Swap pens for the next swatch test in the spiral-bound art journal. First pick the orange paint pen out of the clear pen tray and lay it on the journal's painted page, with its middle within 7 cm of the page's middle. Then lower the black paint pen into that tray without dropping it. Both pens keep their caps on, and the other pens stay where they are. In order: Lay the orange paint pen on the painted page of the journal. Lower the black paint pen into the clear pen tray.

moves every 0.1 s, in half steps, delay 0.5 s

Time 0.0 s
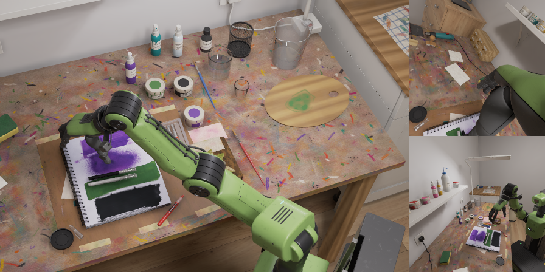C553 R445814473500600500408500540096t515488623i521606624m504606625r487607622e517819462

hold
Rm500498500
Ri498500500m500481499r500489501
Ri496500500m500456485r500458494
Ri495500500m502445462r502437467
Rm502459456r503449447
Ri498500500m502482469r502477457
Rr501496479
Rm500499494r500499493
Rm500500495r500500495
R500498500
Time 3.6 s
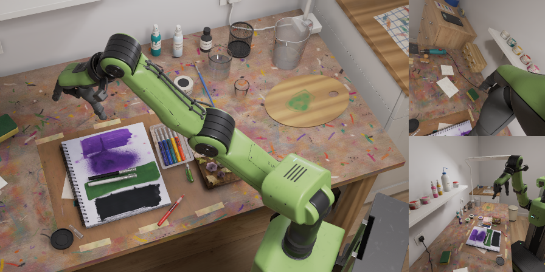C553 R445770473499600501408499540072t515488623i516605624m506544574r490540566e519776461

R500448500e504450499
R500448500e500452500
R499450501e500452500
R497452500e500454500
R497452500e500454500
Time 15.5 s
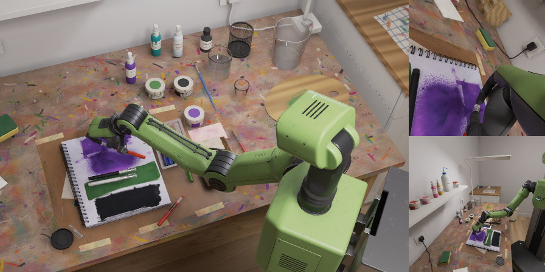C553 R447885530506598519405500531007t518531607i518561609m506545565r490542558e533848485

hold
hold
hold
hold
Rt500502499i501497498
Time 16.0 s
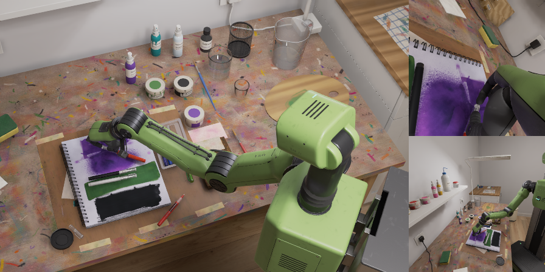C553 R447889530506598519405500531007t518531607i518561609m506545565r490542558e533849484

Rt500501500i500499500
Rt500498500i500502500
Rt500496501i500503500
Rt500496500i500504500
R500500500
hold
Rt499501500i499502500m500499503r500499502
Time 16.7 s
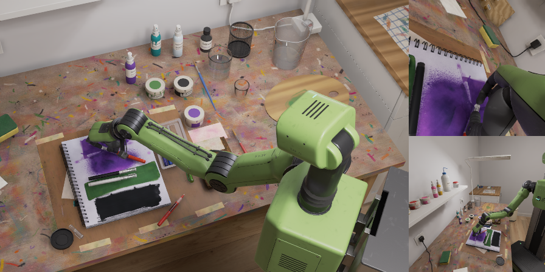C553 R447889530506598519405500531007t518531607i518561609m506545565r490542558e533849484

R500500500t499502499i499501499m500499505r500499505
Ri500500499m500499507r500499506
Rm500500506r500499505
Rr500499503
Rr500500502
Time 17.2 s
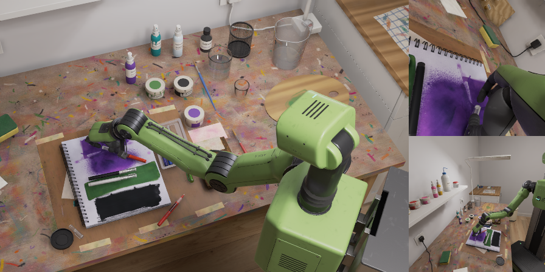C553 R447889529506598519405500531013t518526607i518565609m506545565r490542558e533849484

R500496500m500500501
R500490500
R500474500500502503500
R500454500499506504500
R501440493494512506500
R504432484489518511500
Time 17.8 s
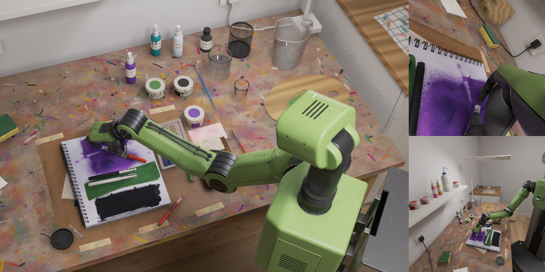C553 R447889530506598519405500531011t517528606i518566608m506544573r490540565e533849484

R509440475483524514500
R512462466479528513500
R512480463476528512500
R510492462476528512500
R510498462474528511500
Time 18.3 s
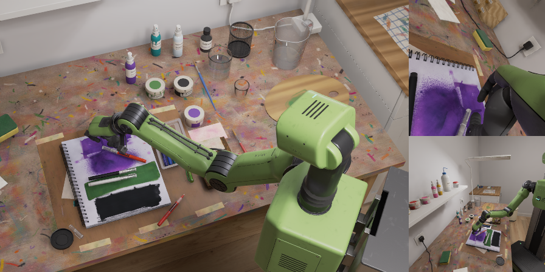C553 R447881529504598517406498534011t517528606i518566608m506543574r490540566e533849485

R510502465476528510500
R509508469476528510500
R509514472476528510500
R507520476476528510500
R507526479477528511500
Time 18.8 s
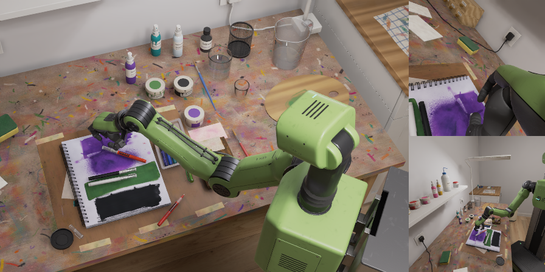C553 R449872520494600499417496556011t517528606i518566608m506543574r490540566e536852482

R506532483477530508500
R506536486477530508500
R506536489480526505500
R506530492484520504500
R504518496491512503500
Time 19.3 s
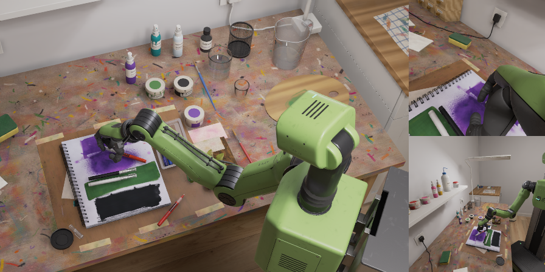C553 R451874512483597481434503575011t517528606i518566608m506543574r490540566e540856478

R501508499496506501500
R500502500
hold
hold
R501508501
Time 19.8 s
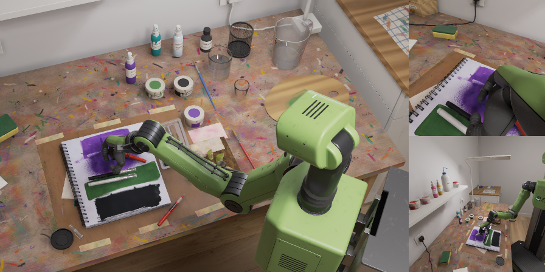C553 R452882508470590469453514587011t517528606i518566608m506543574r490540566e544859475

R501516501
R501522501
R500522500500502503500
R500520500
R501516499
R500512500
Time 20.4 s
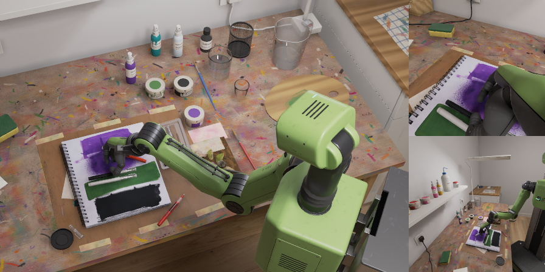C553 R452884508469590468455516588011t517528606i518566608m506543574r490540566e544859474

R500510500
R499506507
R497502511
R496502513501500499500
R496504513501500499500
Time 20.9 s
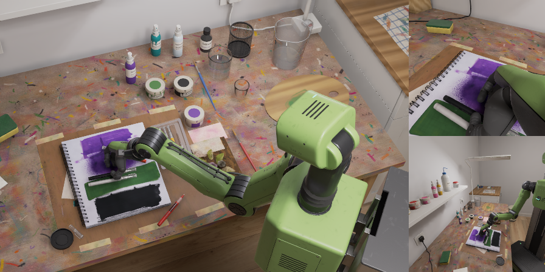C553 R453889508468589468455515588011t517528606i518566608m506543574r490540566e546860474

R498506510
R500508506
hold
hold
hold
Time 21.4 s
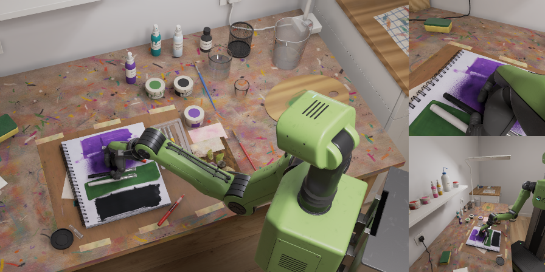C553 R452891510468589469456515588011t517528606i518566608m506543574r490540566e546860474

hold
Rt500504500i500496500
Rt500505500
Ri500495500
Ri500496500
Ri500496500
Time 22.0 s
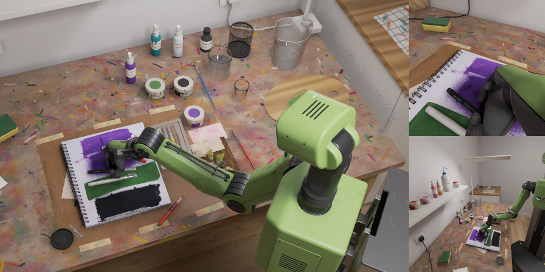C553 R452892511468590470456514589011t517528606i518565607m506543574r490540566e546860475

Rt500502500i500496500
Rt500503500i500496500
Rt500500499i500499500
Rt501502498i501498498m500500498r500500499
Rt501503498i501497498m500500497r500500497
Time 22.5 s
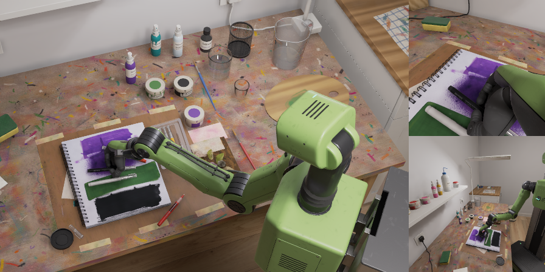C553 R452892511468590470456515589003t517533606i518560607m506543574r490540566e546860475

Rm500500497
Rt500503499i500496499m500500497r500500497
Rt500503499m500500497r500500497
Rt500502499i500497499m500500497
Rt500501500i500499500m500500497r500501497
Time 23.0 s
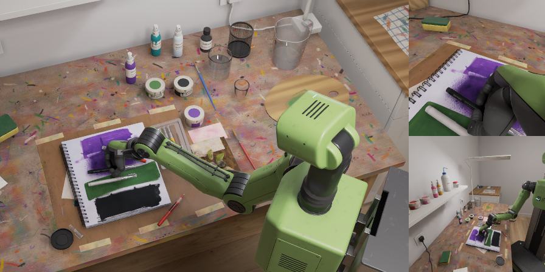C553 R452892511468590469456515589001t518534605i519557607m507543573r490540565e546860475

hold
R500494500501500501500r500501500
R500484500501500504500t500502499i500498499m500500501
R500464500503502509500
R501442501506502514500
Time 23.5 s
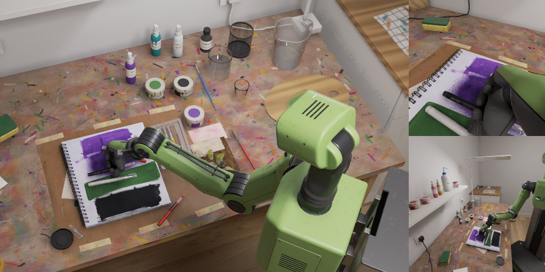C553 R452892511468590469456515589000t518535606i519556607m507544568r490541560e546860475

R508414503511504523500t500502500
R517396509514506531500
R532392522518508538500
R545398537524508541500
R558414544528506543500t500503498i500496498
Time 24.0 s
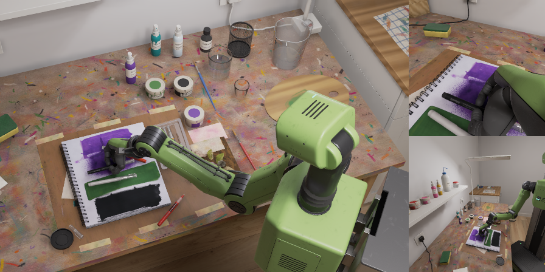C553 R452887511464589471456511589000t518535606i519557608m507543567r490542560e546860475

R566426547531502543500i501496498m500501499r500500499
R575438542534496540500t501504498m500501498r500500498
R579446535535486536500i501495498m500500497r500501497
R576454526536476529500m500500497
R570456523537468520500t500505498r500501498
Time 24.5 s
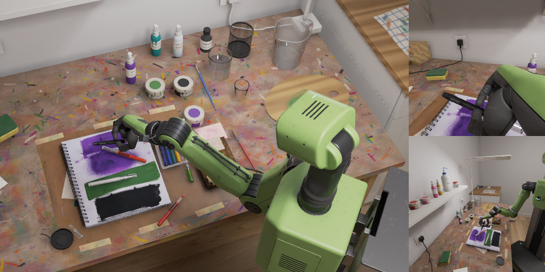C553 R458861517438577487462484591000t518535606i519557608m507543568r490542560e557863478

R559462520534462509500m500501498
R548466517531458500500
R539472515526456492500t500504498i500496498
R534474514524456485500t500503499i500498499m500500501r500500501
R530478516523458480500m500499503r500499502
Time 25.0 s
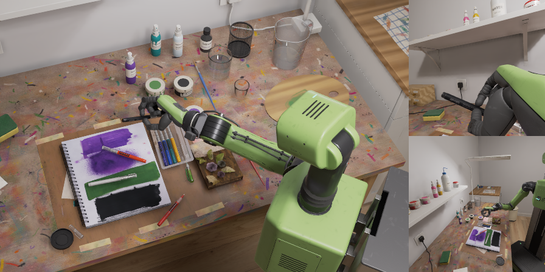C553 R476846527417556499463447576000t518535606i519556608m507544564r490543557e591859495

R525480517521458476500t500502499m500499504r500499503
R524480516519460470500r500499503
R521480516514462466500
R521482516513464465500
R520484517513466462500
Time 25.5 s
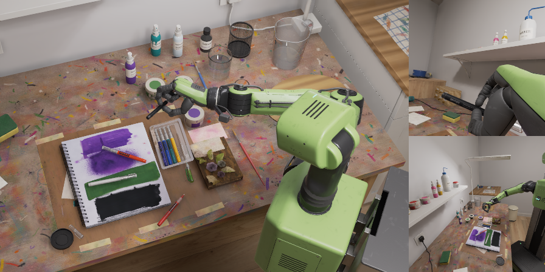C553 R488838530424562483437434542001t517535606i519556608m507545563r490543557e612824523

R518484516510468459500
R515486513509470458500
R513488513507472456500
R510490513508474453500m500500501
R506490511506476452500
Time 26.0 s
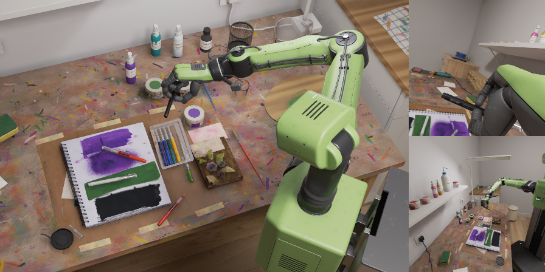C553 R495834534451583472413451508000t517535606i518556608m507544567r490542560e607783535

R501490507505478453500i501497498
R499492504502484462500
R497496503502490473500
R499498501500494486500
R500500500
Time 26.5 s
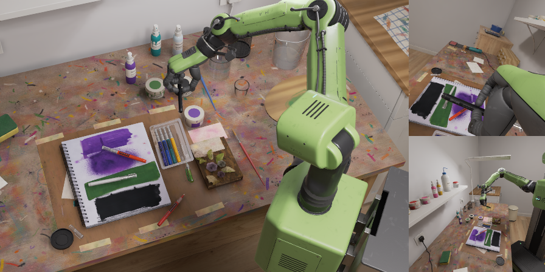C553 R501832538494595471402488482000t517535606i518556608m507544567r490542560e585754534

R500500500500500500500
hold
hold
R499506499e500506500
R500514500e500516500
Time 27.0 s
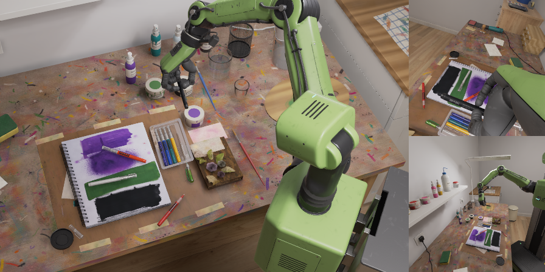C553 R501830539521594473405513471000t517535606i519556608m507544568r490542560e565745528

R500526500e500526500
R500536500e500536500
R499548499e499544501
R500556500e499550501
R500556500e499550501
R500552500e499548501
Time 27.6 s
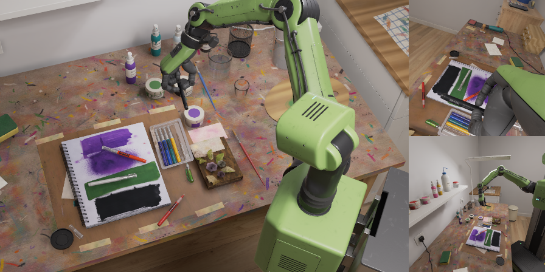C553 R501832539521594473405513471000t517535606i519556608m507544568r490542560e565747528

R499548499e499546499
R499548499e499548499
R497548500e499546499
R499548501e500546500
R499550501e499548501
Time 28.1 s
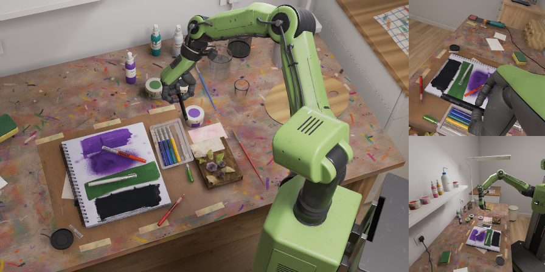C553 R502844539521594474405513471000t517535606i519556608m507544568r490542560e565758528

R500548500e500548500
R499546499e500546500
R499546499e500546500
R499548499e499546499
R500548500e500548500
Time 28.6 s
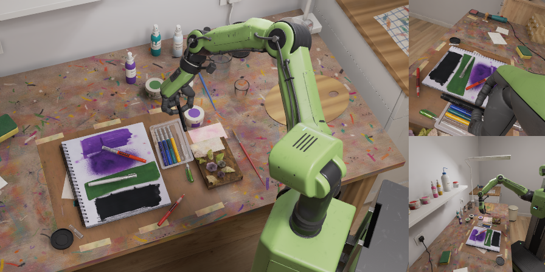C553 R502857539521594474405513471000t517535606i519556608m507544568r490542560e565771528

R499548501e499548501
R499548501e500546500
R500546500e499546499
R499538499e500542497
R499528499e500534497
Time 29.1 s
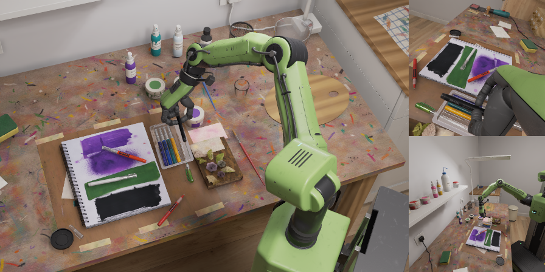C553 R502869539521594474405513471000t517535606i519556608m507544568r490542560e565783528

R500514500e499520499
R500504500
hold
hold
hold
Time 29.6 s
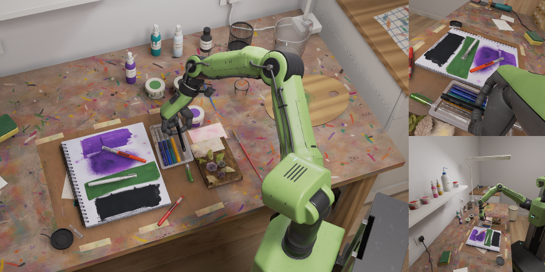C553 R502881539521594474405513471000t517535606i519556608m507544568r490542560e565795528

R501506499500500497500
R500512497500500494500
R500518497501500493500
R500522497501500493500
R499522499501502493500
R499520499501502493500
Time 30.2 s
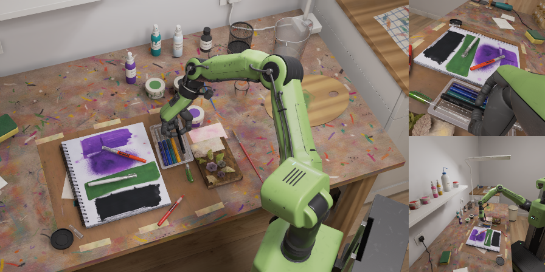C553 R501883539521594473405513471000t517535606i519556608m507544568r490542560e565798528

R499518499503500494500
R500514500501500496500
R500510500501500496500
R500508500
hold
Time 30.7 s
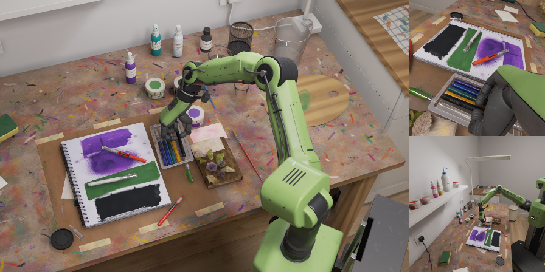C553 R502887538526593474406519472000t517535606i519556608m507544568r490542560e562799528

hold
hold
Rt501501499i500499499
R500498500t499500500i500499500
R500496500t500498500i500502500
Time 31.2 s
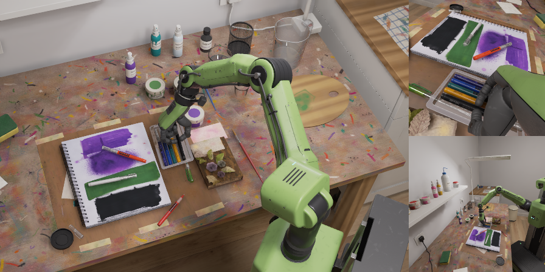C553 R502890538530592475407523472000t517535606i519556608m507544568r490542560e558800527

Rt500497500i500503500
R500496500t500496500i499506500
R500494500t500498500i499506500m500500503r500499503
R500488500497500500500i499504500m500500505r500499504
R500478500496502499500m500500505r500499505
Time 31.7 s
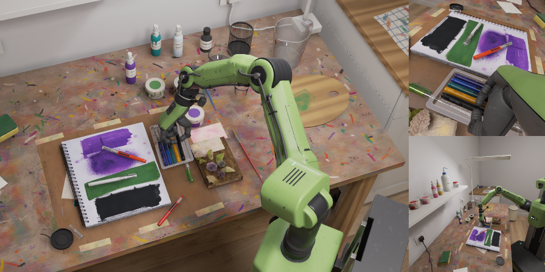C553 R502890538530592475407523472001t517534606i519556608m507544568r490542560e558800527

R500462500493502499500
R499448501493500499500m500500502
R499432501493500499500r500500501
R500424500493500499500
R500420500493502499500
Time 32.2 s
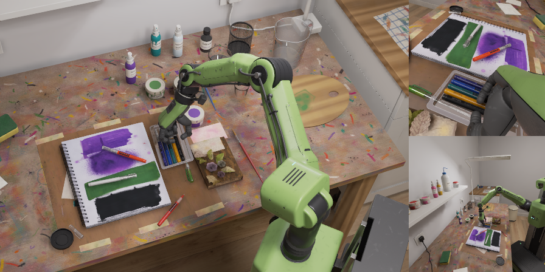C553 R502888538530592474407522472007t517531606i518563608m507544571r490541563e559799527

R501424499
R500436500496500499500
R501454499
R500476500
R500492500
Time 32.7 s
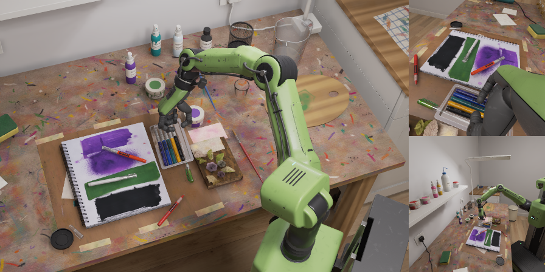C553 R502873538531590468407522471007t517531606i518563608m507544574r490540566e561795525

hold
hold
hold
hold
hold
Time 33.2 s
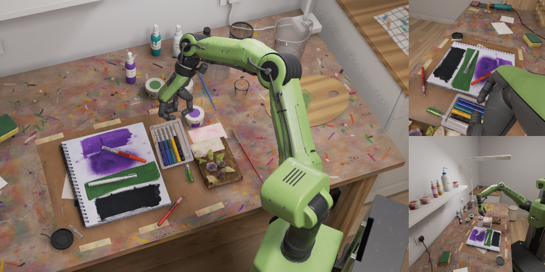C553 R502860538531589466407522471007t517531606i518563608m507544574r490540566e563790523

hold
hold
hold
hold
hold
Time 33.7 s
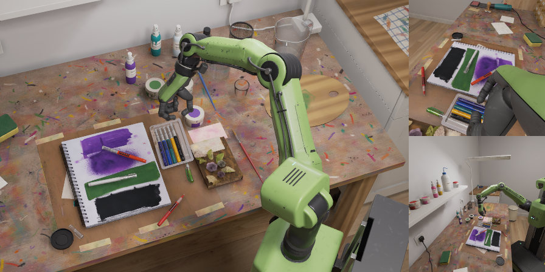C553 R502860538531589466407522471007t517531606i518563608m507544574r490540566e563790523

hold
hold
hold
hold
hold
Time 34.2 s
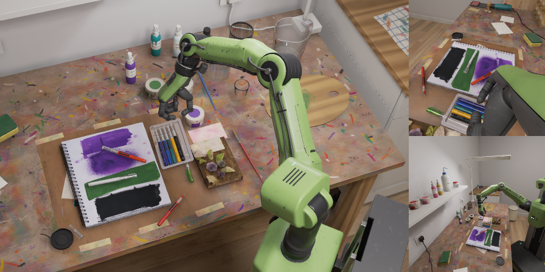C553 R502860538531589466407522471007t517531606i518563608m507544574r490540566e563790523

done
